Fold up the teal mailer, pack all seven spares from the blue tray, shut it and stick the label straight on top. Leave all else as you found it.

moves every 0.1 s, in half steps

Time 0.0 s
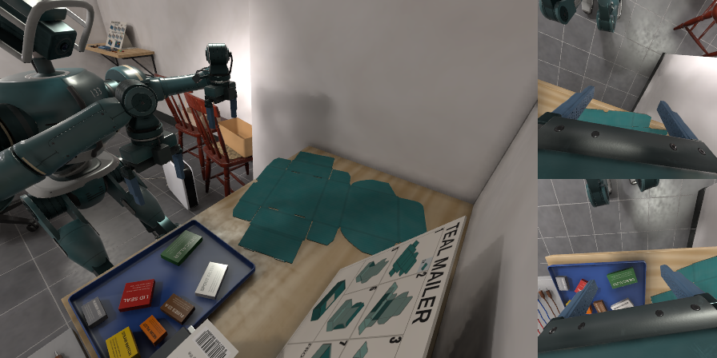C534 R437592374500600500551500586110e379564333 L462586467500600501550499586110e444564531

hold
B504500502
B514501508
B527502515
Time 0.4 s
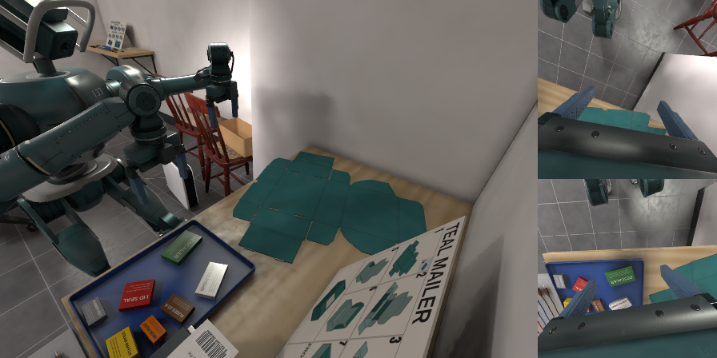C534 R440592374500600500549500587110e382564333 L464585467501600500549499587110e445564531

B540504523
B551505529
B559506533
B562506535
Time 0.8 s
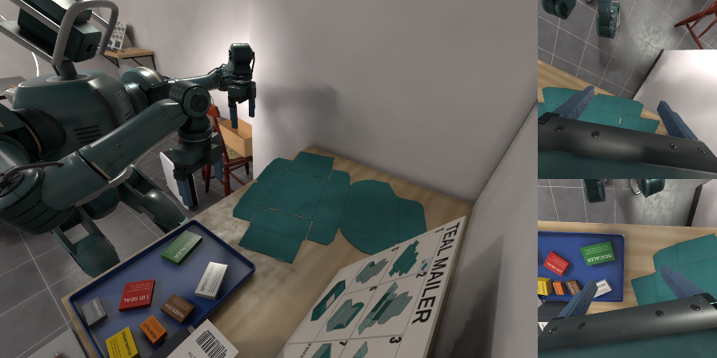C534 R466592374500600500542500591110e409564328 L482586468500600501541499591110e456564530

B564506536
B562506535
B556506532
B547505527
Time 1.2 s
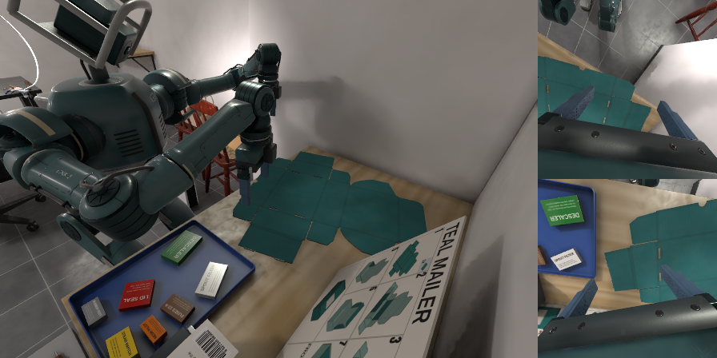C534 R496592376500600500532500595110e444564325 L502586472500600501532499595110e470564531

B537503521
B524502514
B510501507
hold
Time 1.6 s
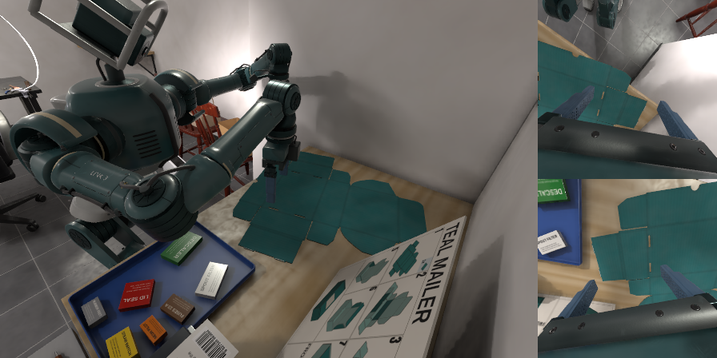C534 R506592378500600500529500596110e460564325 L509586474500600501529499596110e476564532

hold
hold
hold
hold
R505504497500524500460e497486495 L508498484491500496460
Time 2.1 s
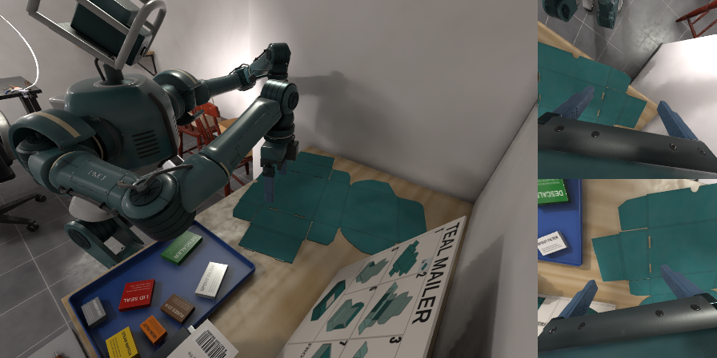C534 R505592378500600500529500596110e459564325 L508586474500600501529499596110e476564532

R511510493502548501460e494466491 L516496465482500492460
R516512490502572501460e489452488 L523494451474500488460
R519516487503586503460e492470492 L528492439468500485460
R521514486504592501460e497490495 L530486437465500484460
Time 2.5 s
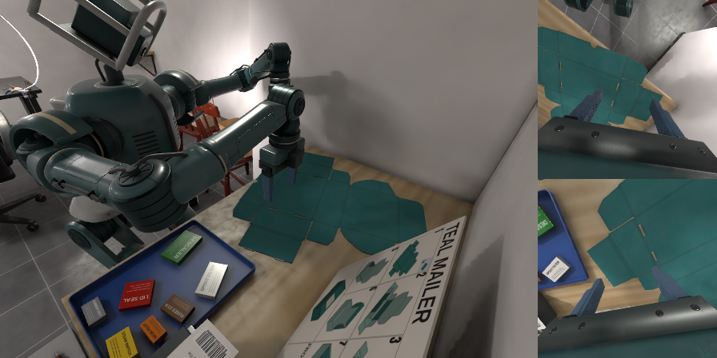C534 R509594376499600502570500571080e458556323 L513584464508598483529514595077e476564532

R521518486504594501460e499504496 L530482437465500484460
R523518486504594501460e497506495 L528476439465500484460
R521518486506592500460 L527470442465500484460
R522516488510590498460 L525466444465500484460
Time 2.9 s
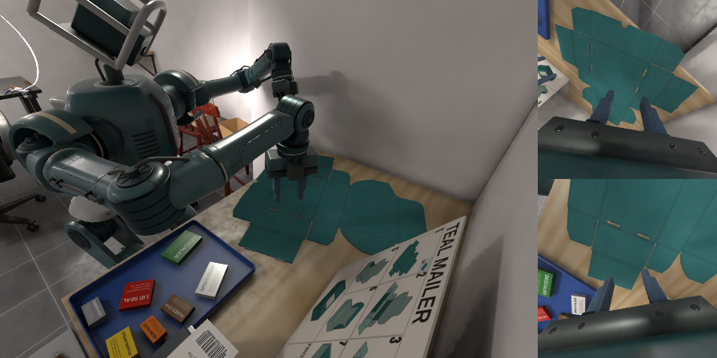C534 R513598374500600506599499511044e457557322 L519580452519589460532533589041e477566531

R524516488512590497460 L526462446467500483460
R524516488511588495466 L523460451467500483500
R524516488511586495500 L521460453468500485500
R522516488511584495500 L520456458468500485500
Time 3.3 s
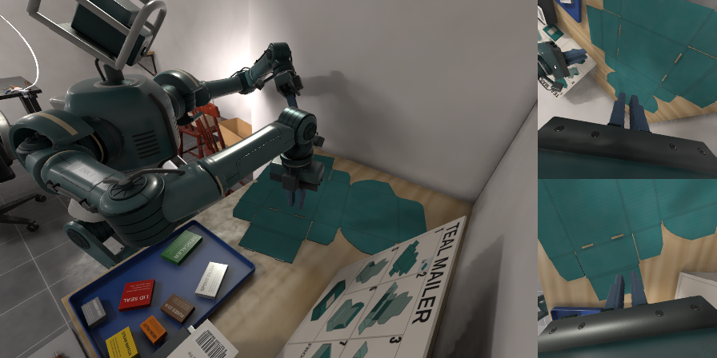C534 R518601371507599511590498456012e455560319 L524572442528577442536547580009e477567531

R522514488511582493500 L519454460469500485500
R523514486508580490500e490516486 L518452463469500485500
R525512484504578484500e493516489 L515450468470500487500
R523514484502576483500e494510491 L514450472470500487500
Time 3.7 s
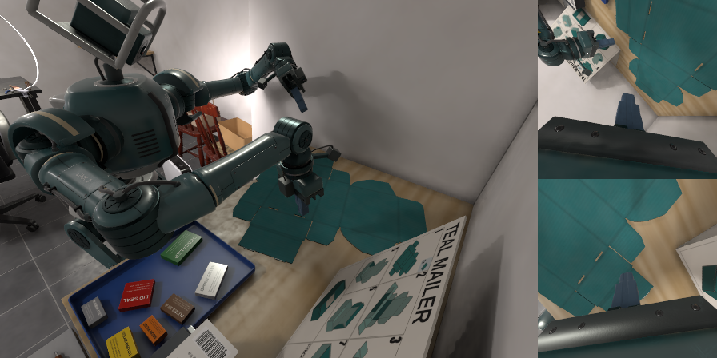C534 R523605368522597508543498410000e454563317 L528561433536556425543561567000e478568530

R521512486502574483500 L512452474472500486500
R521512485502570483500 L511452477474500488500
R519512485502568485500 L508452482474500488500
R517512485502564485500 L508452484475498490500
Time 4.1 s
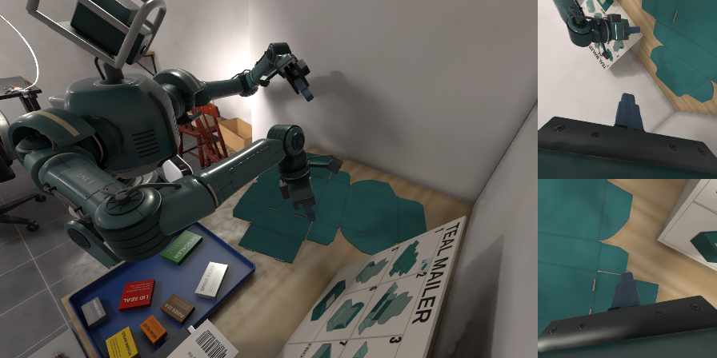C534 R528607365534594495492497400000e454564317 L530551428540537416549568554000e478569530

R516512488503560487500 L507454486477500489500
R510524491502540491500 L505456488479500489500
R504538493501522496500 L504458493479500491500
R501546498500508498500 L502460493479500491500
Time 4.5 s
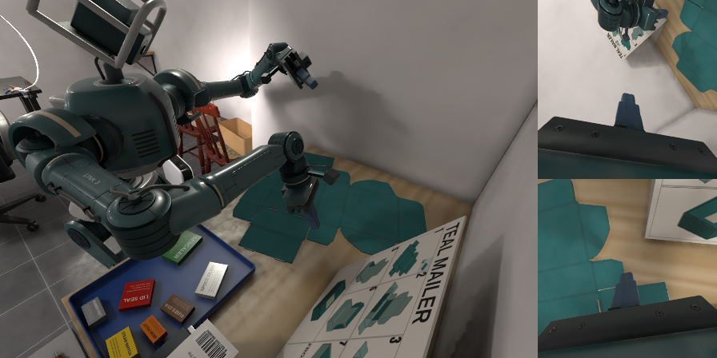C534 R530612363537592485462500408000e455566319 L532541425542520412554572543000e478570529

R500546500 L502466493482500492500
R500530500 L501480496
hold
hold
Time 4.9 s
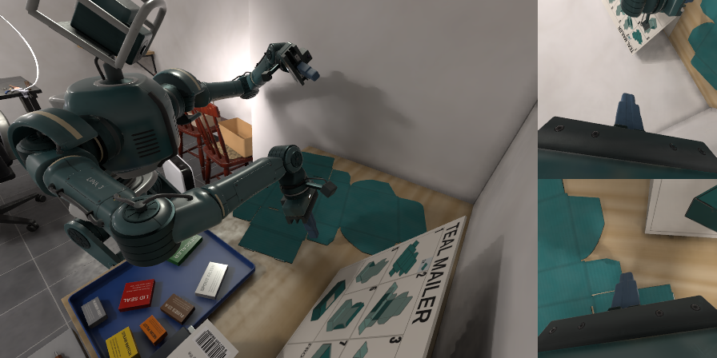C534 R530619363537591484461500408000e455570319 L532537424543512410557574537000e479571529

hold
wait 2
L502500501500500498500
L504498501499498496500
L509496502499496494500
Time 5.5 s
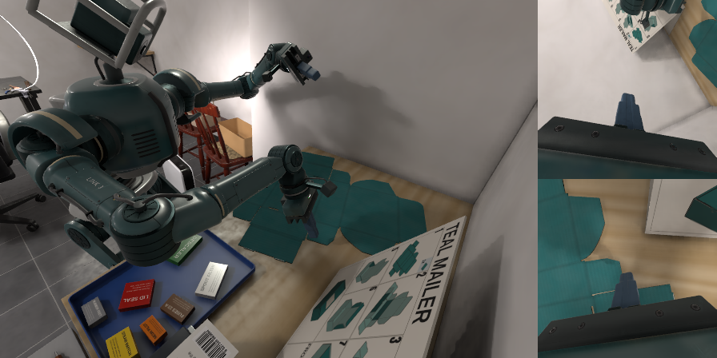C534 R530619363537591484461500408000e455570319 L533537425544510411558573537000e479571529

L515494502500496492500e499492502
L522490505499494488500e502496500
Re500498500 L529486507500490482500e502498500
L533484508499488478500
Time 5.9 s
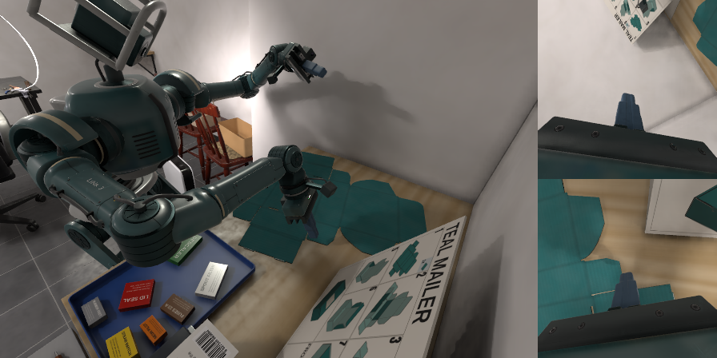C534 R530619363537591484461500408000e455570319 L538534426549505413563566540000e479571529

L535478510498486474500
L538478511501486469500
L538474511502484465500
L536470512501484461500e503500497
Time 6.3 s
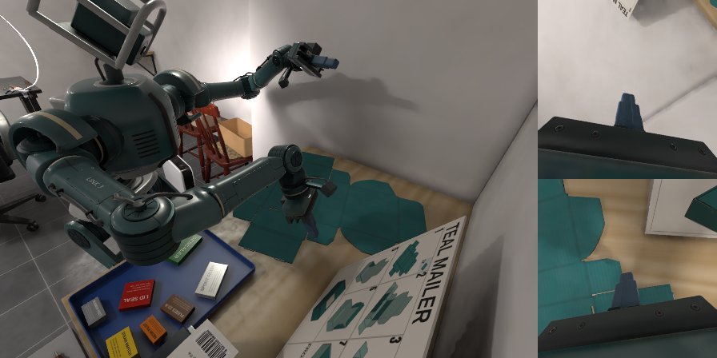C534 R530619363537591484461500408000e455569319 L544530428557494418572552546000e480571528

L534468512502484456500e503500497
L532468513505484453500e505500495
L527468510508484451500e510504489
L520468505511486446500e508504492
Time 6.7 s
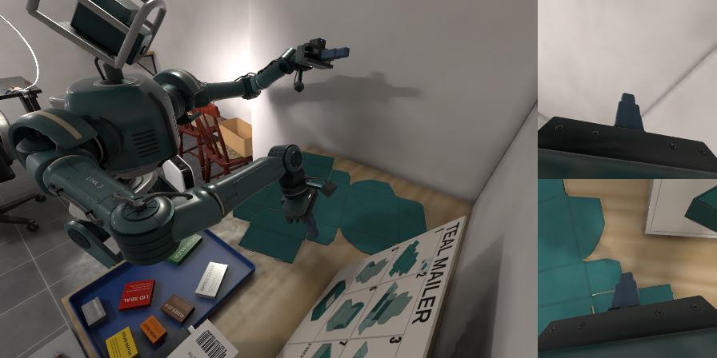C534 R530619363537591484461500408000e455569319 L551522430561475425579520557000e481571527

L513472503513486443500e510504489
L505476497517488442500e510504489
L498482490520490439500e510502489
L492492483523492436500
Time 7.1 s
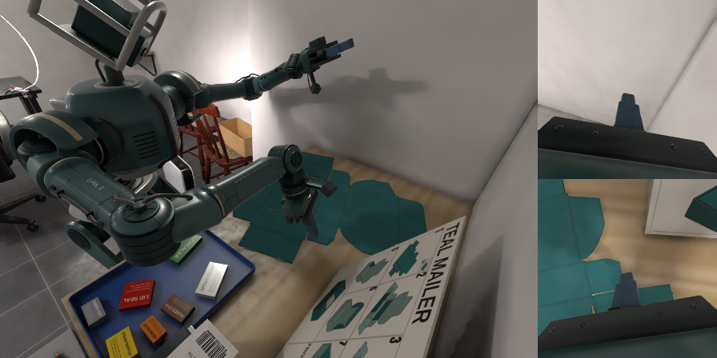C534 R530619363537591484461500408000e455570319 L552517429552460425574477563000e483571525

L485504475528494437500
L482518469532494436500e508506490
L479532464538498437500e509508487
L480550460542500438500
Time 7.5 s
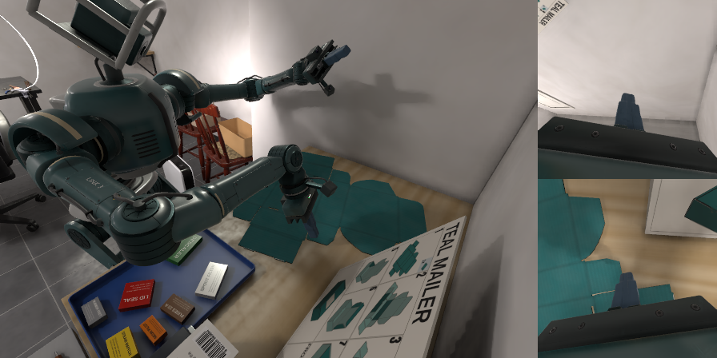C534 R530619363537591484461500408000e455569319 L548522422535460415551432553000e485572522

L481564457545502439500e508502490
L484578459550504442500e508504490
L487594464554504445500e508502490
L495608470557506449500e508502490
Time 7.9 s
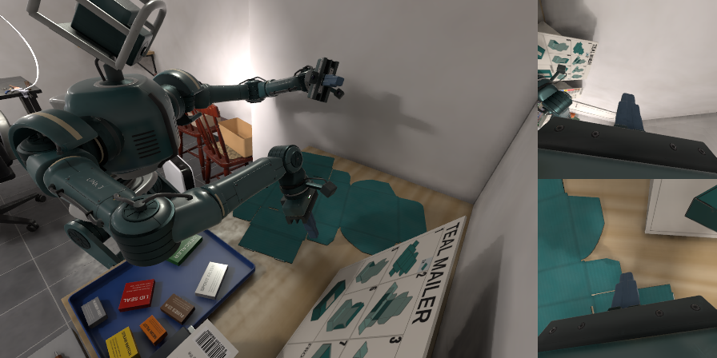C534 R530619363537591484461500408000e455569319 L545540414520483403518404520000e487573520

L501616479558506451500e508500490
L510624489561506454500e509500487
L515628501562506460500e509500487
L522628513563506464500e509498487
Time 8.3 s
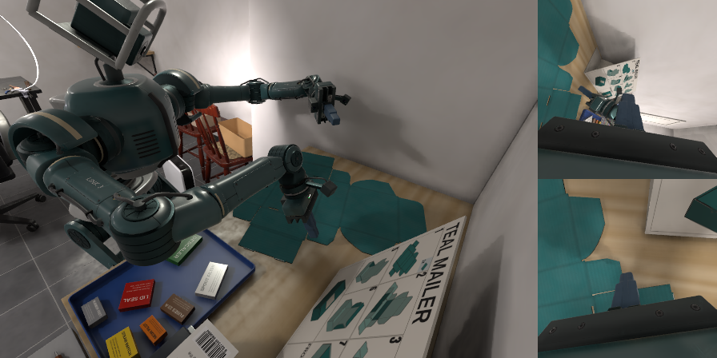C534 R530618363537591484461500408000e455569319 L547563412515516403489402482000e489574517

L527628526564506466500e509500487
L530620538563506470500e509500487
L534612547562504474500e506502490
L537602557560502477500e506500490
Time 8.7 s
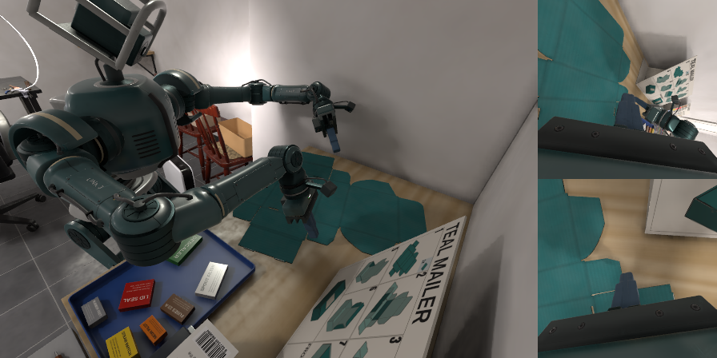C534 R530619363537591484461500408000e455569319 L554591421520558421466429438000e490574515

L536592563557500480500e504500493
L535580567553500483500e504500493
L533568568552500485500e506502490
L531556566549498488500e506500490
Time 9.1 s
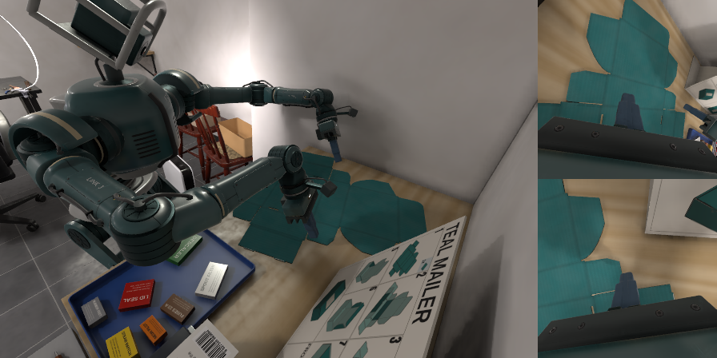C534 R530619363537591484461500408000e455569319 L561607435529581448459461417000e491574513

L529546565543496489500e504500493
L526536562539498490500e503498495
L522530554533498492500e503502495
L519520545527498493500
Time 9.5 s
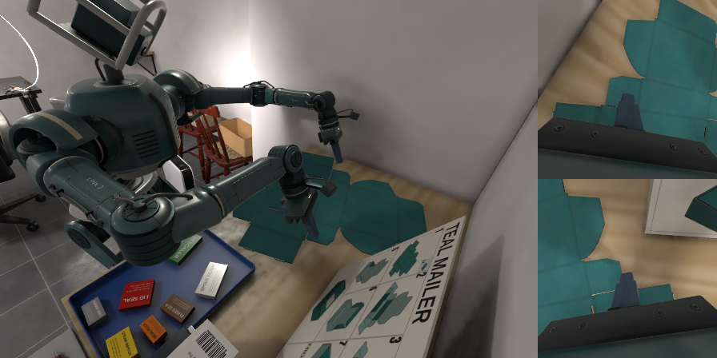C534 R530619363537591484461500408000e455569319 L566614448535589472460487409000e492574512

L514516540524496496500
L512510530519498495500
L508506523514498497500
L503504514
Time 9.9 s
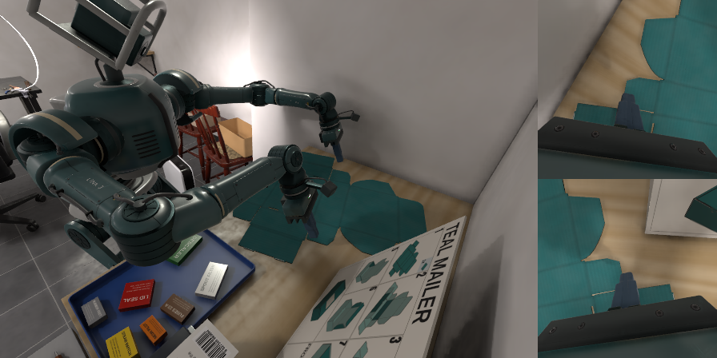C534 R530619363537591484461500408000e455569319 L569616454537591483461499408000e492574512

L501502506
L500500500502500500500
hold
L500500498500500500500
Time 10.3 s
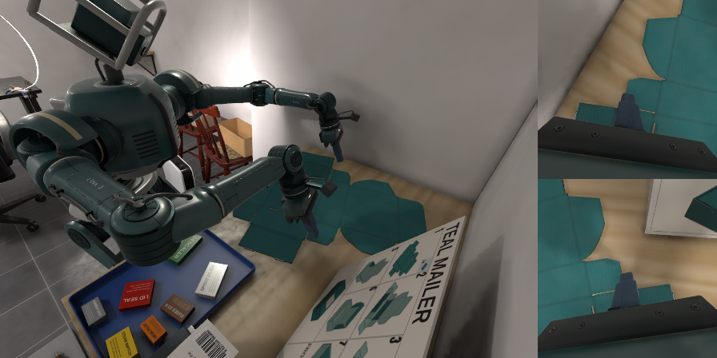C534 R530619363537591484461500408000e455569319 L569616454538591484461500408000e492574512

R500502500 L502504501
R501518498 L508524508
R503536495500502498500 L516548515
R502538493 L518554514
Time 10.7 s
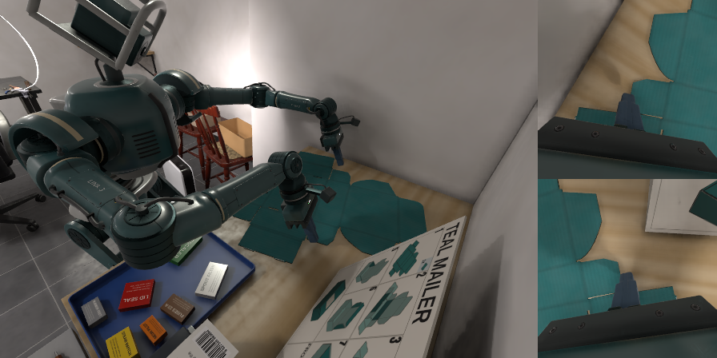C534 R530623362538591484461500408000e455571319 L571623456537591484461500408000e492575511

R501530496 L513542511
R500526498 L508530506
R500526498 L503528503
R502520500 L500528502
